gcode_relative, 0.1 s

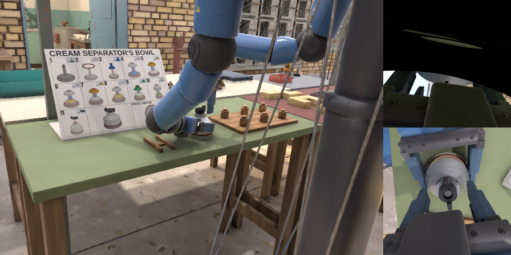R 411 5 100, 0 0 -100, 92 40 0, 64. L 410 7 40, 33 -90 -28, 94 35 0, 88. Base. Camera -408 623 379, 77 -55 -33, -56 -82 6

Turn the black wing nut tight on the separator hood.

T1 G91 G1 X0.5 Y0.2 Z0.1 A0.0 B0.0 C11.9 S63.8
T2 G91 G1 X0.0 Y0.0 Z0.0 A0.0 B0.0 C0.0 S76.7
